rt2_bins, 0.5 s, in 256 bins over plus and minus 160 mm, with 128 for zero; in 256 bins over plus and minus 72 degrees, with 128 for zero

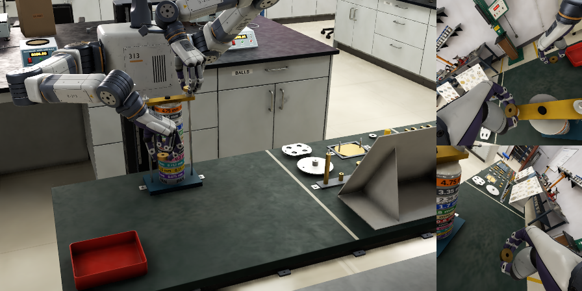R 615 -67 210, 1 0 -100, 18 98 0, 24, tips 15 26 124, 24 66 126, 6 65 125, -10 41 58, -21 40 53. L 410 64 316, 0 0 -100, -91 -42 0, 23, tips 15 -26 124, 24 -63 125, 6 -65 125, -10 -43 56, -22 -42 51. Base. Camera 1772 -300 800, -85 29 -43, 32 95 -1

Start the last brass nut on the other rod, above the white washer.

0 39 128 206 128 128 159 231 128 128 128 127 127 128 128 128 128 128 129 127 128 128 128 128 128 128 128 128 128 233 128 128 128 128 128 128 128 128 128 128 128 128 128 128 128 128 128 128
